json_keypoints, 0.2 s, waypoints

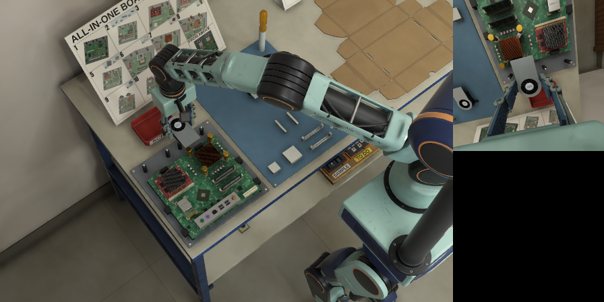R 562 299 108, 0 -1 -100, 0 100 -1, 56. Base. Camera -184 678 1521, 38 -27 -88, -61 -80 -2
{"arm": {"points": [562.1, 299.6, 228.0, 561.7, 260.6, 108.2, 561.6, 337.1, 107.7]}, "base": [0.0, 0.0, 0.000]}

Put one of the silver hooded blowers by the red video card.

{"arm": {"points": [540.1, 379.2, 224.4, 540.1, 344.1, 104.1, 540.4, 415.9, 104.6]}, "base": [-0.1, -0.4, 0.000]}
